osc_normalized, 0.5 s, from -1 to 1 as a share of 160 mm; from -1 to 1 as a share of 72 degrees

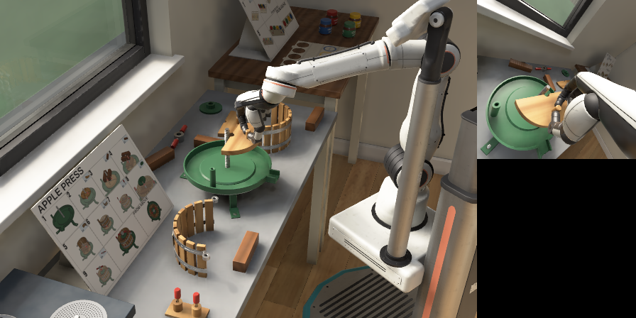R 401 328 199, 6 -2 -100, 97 -23 7, 1, tips 24 49 154, 26 80 157, 9 64 89, -14 60 79, -31 60 72. Base. Camera -811 1271 1148, 67 -50 -56, -60 -80 0

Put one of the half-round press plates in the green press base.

[0.003, 0.002, -0.503, -0.003, -0.001, 0.000, 1.00, 0.000, 0.000, 0.000, 0.000, 0.000, 0.000, 0.000, 0.000, 0.000, 0.000, 0.000, 0.000, 0.000, 0.000, 0.000, 0.000, 0.000, 0.000]
